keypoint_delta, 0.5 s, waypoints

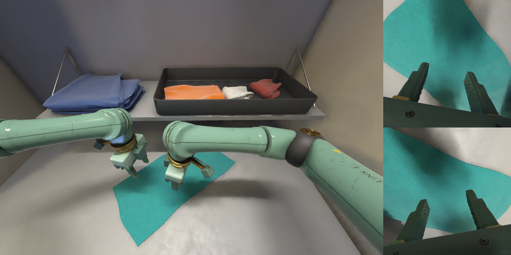R -44 449 227, -11 99 3, -27 0 -96, 56. L -183 446 265, 10 99 -3, 27 0 96, 54. Base. Head 0 43. Camera 582, 0 68 73, 100 0 0

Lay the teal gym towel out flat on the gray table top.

R500500500 L500500500 B469568430
